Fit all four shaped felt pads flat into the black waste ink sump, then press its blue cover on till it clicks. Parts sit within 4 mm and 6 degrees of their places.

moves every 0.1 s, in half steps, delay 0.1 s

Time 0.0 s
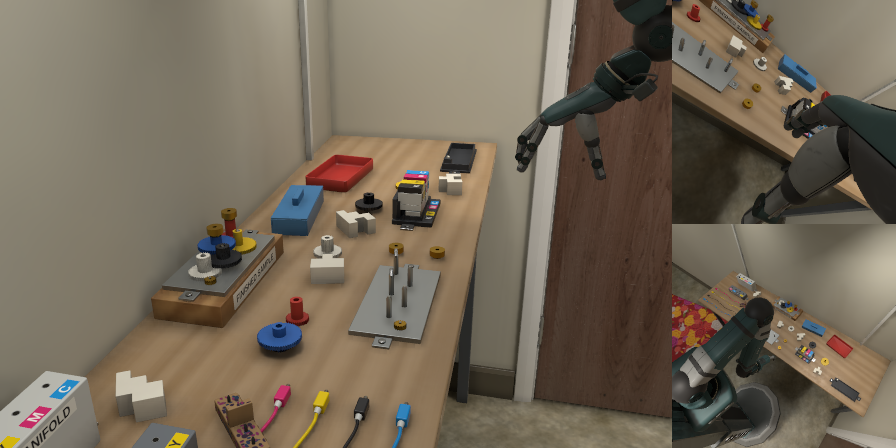C523 R587585498500600500410500545096t515488623i521606624m504606625e577455508

hold
Rm500498500
Ri498500500m500481499
Ri496500500m500456485
Ri495500500m501445462
Rm502459456
Ri498500500m502483469
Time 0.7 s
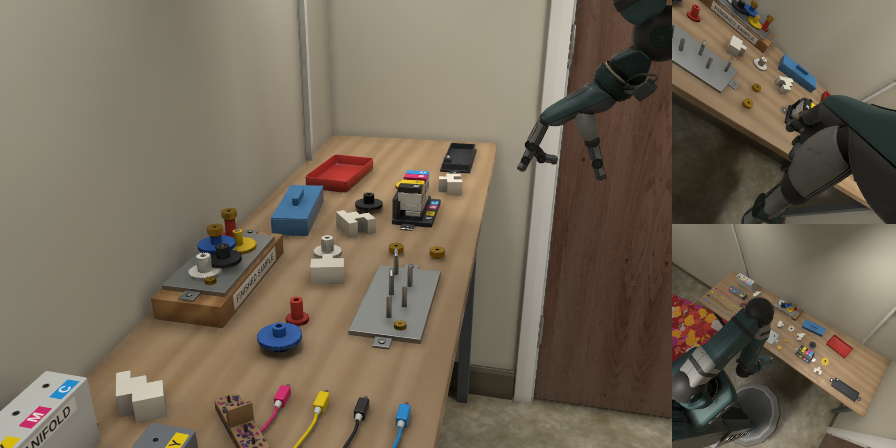C523 R587585498500600500410500545073t515488623i516605624m505548591e577455508

hold
Rm500499494
Rt500501500i499499500m500500496
R490490509500502500500t500511501i500489501m500500497
R476476522498506501500t500515501
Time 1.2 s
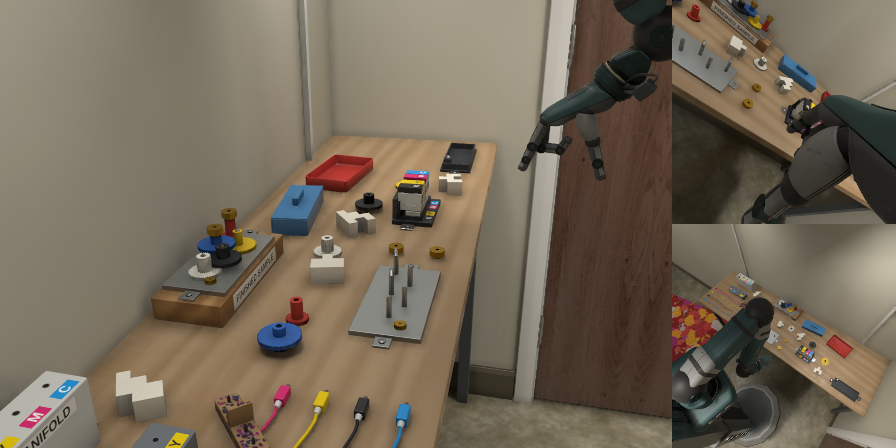C523 R586584499500600500411500545066t515491624i515601625m506544575e578453508

R457458537496510501500t500509502i500492502m500500499
R442444550497512503500t501525501i501475501m500500497
R436438556497512503500t500508501i500491501m500500499
R435436558496512501500t501525497i501476497m500500498
R435434558497512503500t499492499i499510499m500500501
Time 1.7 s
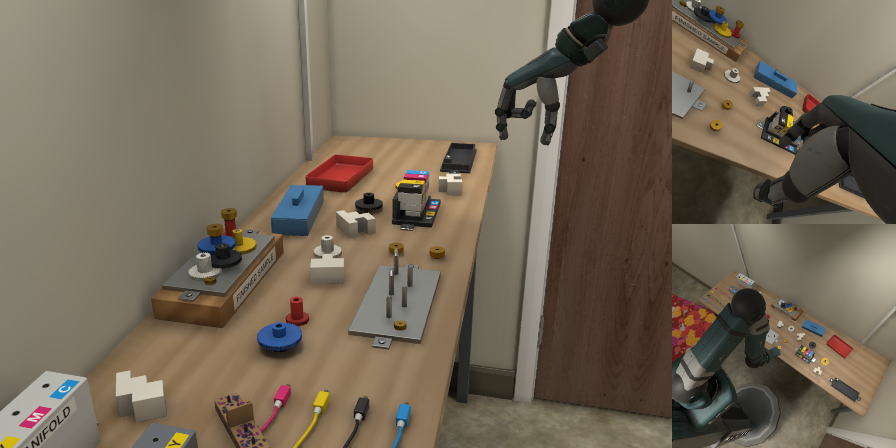C523 R571570512498600496416500554031t516515625i516578626m506544573e590430506

R435436558497512503500i499511499
R433436559497510503500m500500502
R435436558497510503500
R440440555497510503500
R447446550497508503500
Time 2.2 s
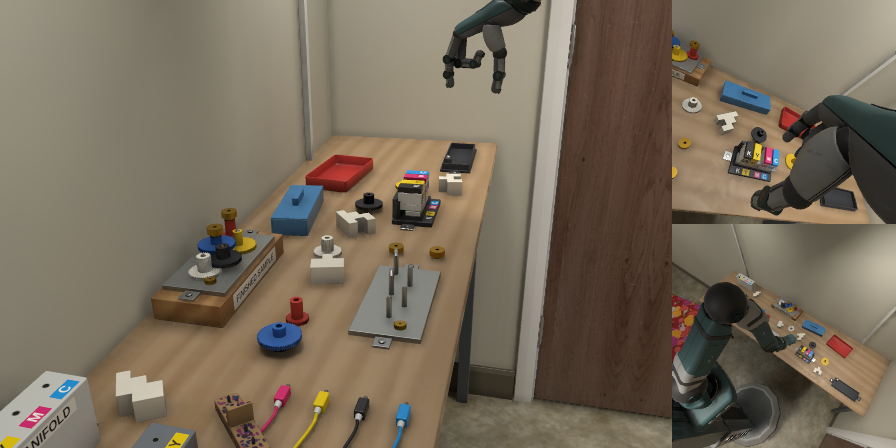C523 R553553527495600493422500563046t515505625i515589625m506544574e601416502

R460460538498506501500
R472474526
R485486513501502502500
hold
R500500500500500500500
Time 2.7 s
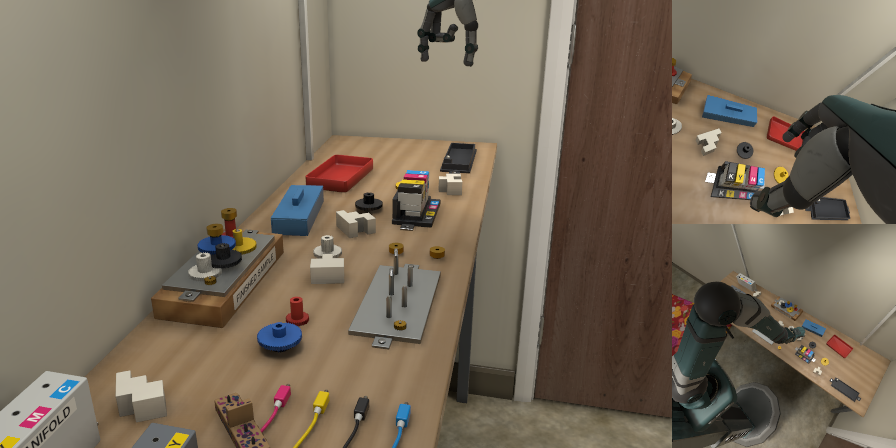C523 R546546533493599492424500565047t515505625i515589625m506544574e604414502

hold
R500500500
B502500503
B506500510
B511500521
B517501533
